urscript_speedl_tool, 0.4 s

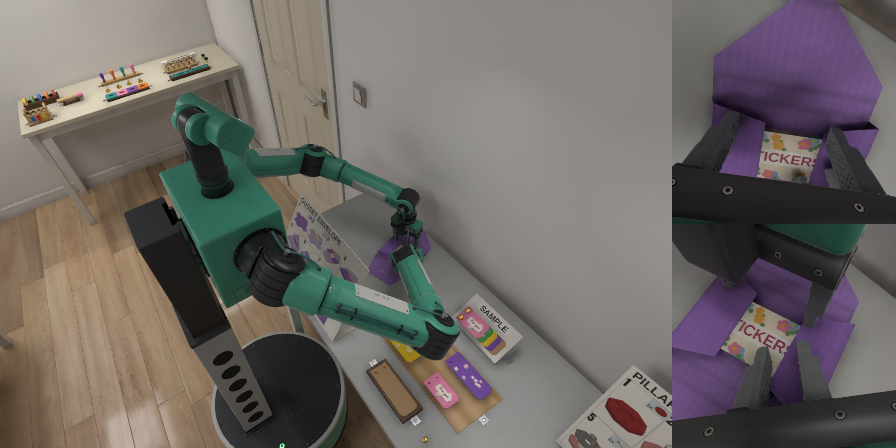R 172 1208 1009, 15 74 66, 99 -13 -7, 24. L 172 1207 1075, 2 100 -1, 76 -2 -65, 80. Base. Camera 1234, -6 71 70, 100 8 0

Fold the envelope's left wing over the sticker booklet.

speedl(in_tool([0.000, 0.000, 0.000, 0.00, 0.00, 0.00]), a=5) # right
rq_move(199) # right
speedl(in_tool([-0.001, 0.001, 0.022, 0.06, -0.01, 0.01]), a=5) # left
rq_move(63) # left
set_base([0.000, 0.000, 0.000])
